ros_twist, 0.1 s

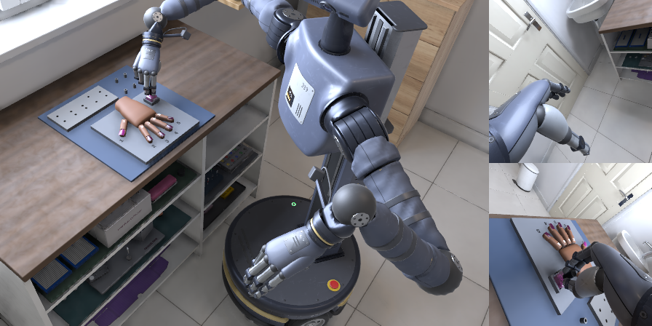R 452 -356 65, 11 11 -99, 37 92 14, 4, tips 14 38 124, 24 57 125, 6 57 126, -10 43 56, -22 42 51. L 350 459 232, 0 0 -100, -100 0 0, 96, tips 15 12 123, 21 -106 124, 4 -106 125, -13 -107 122, -28 -104 102. Base. Camera 622 865 1032, -27 -63 -73, -95 31 8

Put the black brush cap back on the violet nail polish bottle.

right_twist: {linear: {x: -0.009, y: 0.000, z: 0.000}, angular: {x: 0.07, y: 0.02, z: -1.23}}
right_gripper: {position: 0.000}
right_thumb: {thumb_x: 0.017, thumb_y: 0.000, thumb_z: 0.008}
right_index: {index_x: 0.000, index_y: 0.000, index_z: 0.000}
right_middle: {middle_x: 0.000, middle_y: 0.000, middle_z: 0.000}
right_ring: {ring_x: 0.000, ring_y: 0.000, ring_z: 0.000}
right_little: {little_x: 0.000, little_y: 0.000, little_z: 0.000}
left_twist: {linear: {x: 0.000, y: 0.000, z: 0.000}, angular: {x: 0.00, y: 0.00, z: 0.00}}
left_gripper: {position: 0.096}
left_thumb: {thumb_x: 0.000, thumb_y: 0.000, thumb_z: 0.000}
left_index: {index_x: 0.000, index_y: 0.000, index_z: 0.000}
left_middle: {middle_x: 0.000, middle_y: 0.000, middle_z: 0.000}
left_ring: {ring_x: 0.000, ring_y: 0.000, ring_z: 0.000}
left_little: {little_x: 0.000, little_y: 0.000, little_z: 0.000}
cmd_vel: {linear: {x: 0.000, y: 0.000}, angular: {z: 0.00}}
